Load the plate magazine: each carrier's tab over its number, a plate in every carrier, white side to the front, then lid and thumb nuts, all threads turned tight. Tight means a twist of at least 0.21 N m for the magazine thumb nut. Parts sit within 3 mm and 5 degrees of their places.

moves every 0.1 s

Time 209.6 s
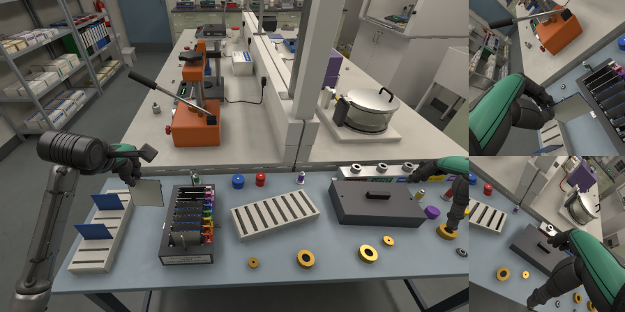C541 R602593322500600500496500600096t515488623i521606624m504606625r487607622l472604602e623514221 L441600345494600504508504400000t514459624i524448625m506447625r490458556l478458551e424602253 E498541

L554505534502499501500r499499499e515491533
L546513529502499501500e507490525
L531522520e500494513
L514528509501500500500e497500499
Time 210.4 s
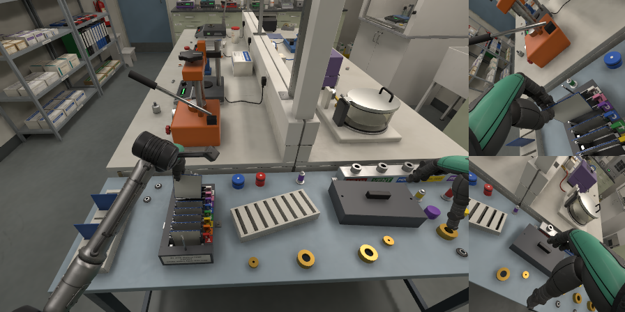C541 R602592322500600500496500600096t515488623i521606624m504606625r487607622l472604602e623514221 L461611357492599506509507401000t514459624i524448625m506447625r490457556l478458551e428599263 E498541

hold
L500504500501500499500
L500507499502499498500
L499508499502499498500
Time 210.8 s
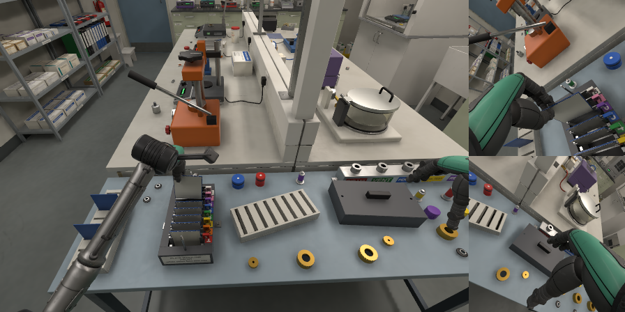C541 R602592322500600500496500600096t515488623i521606624m504606625r487607622l472604602e623514221 L462613357493599507509508401000t514459624i524448625m506447625r490457556l478458551e428599261 E498541

L499506500
L499505503500499500500
L500504505500498500500
L501504504500498500500
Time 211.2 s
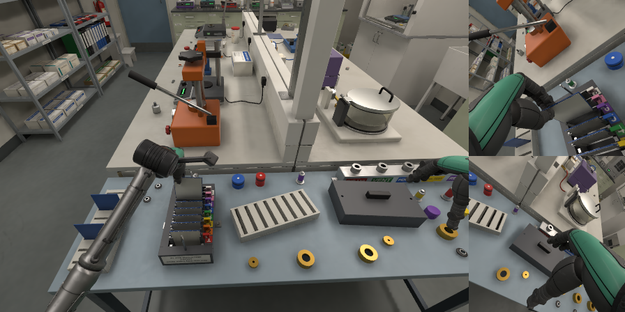C541 R602592322500600500496500600096t515488623i521606624m504606625r487607622l472604602e623514221 L461615358494599508511509401000t514459624i524448625m506447625r490457556l478458551e428600261 E498541

L501506502
L504504501500501500500
L506502500500503500500
L504503500500503499500
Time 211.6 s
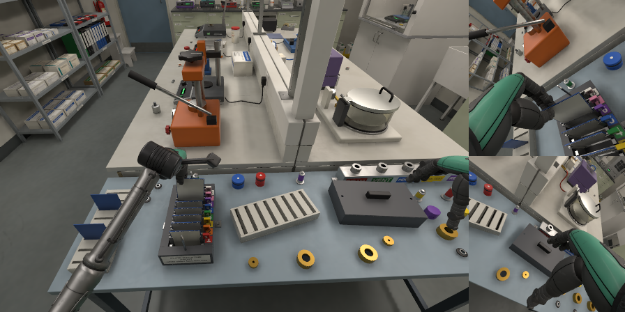C541 R602592322500600500496500600096t515488623i521606624m504606625r487607622l472604602e623514221 L463617359494599508510509401000t514459624i524448625m506447625r490457556l478458551e429600261 E498541

L499506499501502498500
L494508498501500495500
L492507498500499494500
L494504499500499496500
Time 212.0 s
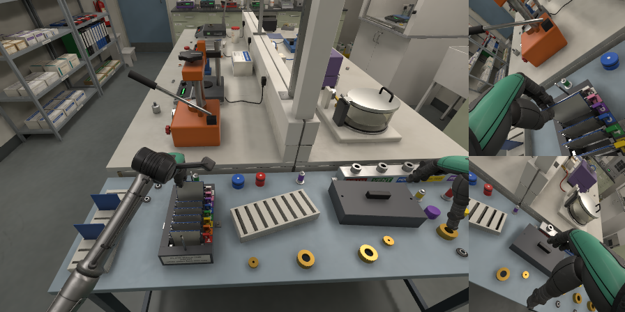C541 R602592322500600500496500600096t515488623i521606624m504606625r487607622l472604602e623514221 L461620358499600509510509401000t514459624i524448625m506447625r490457556l478458551e427601258 E498541

hold
L500499500
hold
L500501500
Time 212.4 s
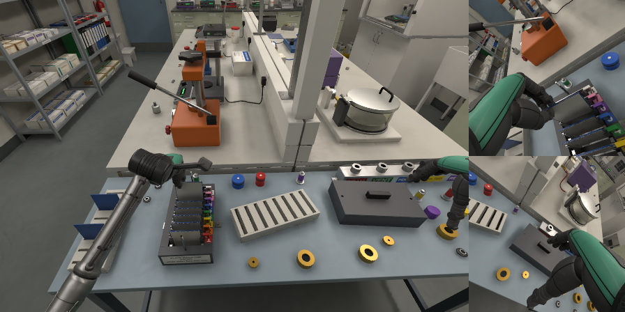C541 R602592322500600500496500600096t515488623i521606624m504606625r487607622l472604602e623514221 L461620358500600509510509401000t514459624i524448625m506447625r490457556l478458551e427601257 E498541

L498510499500500498500
L497521498501500497500
L498528499
L499529500
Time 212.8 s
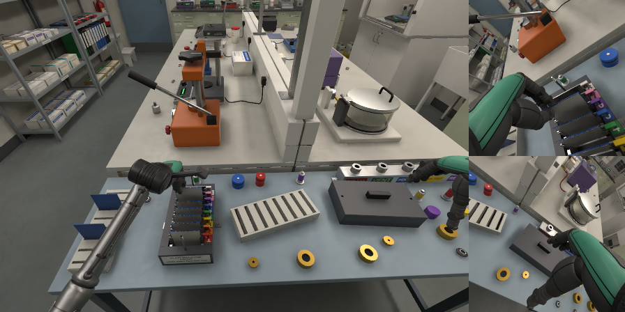C541 R602592322500600500496500600096t515488623i521606624m504606625r487607622l472604602e623514221 L460628358503599510511509401000t514459624i524448625m506447625r490457556l478458551e426602254 E498541

L500523500
L500515500
L500507500
L500503499
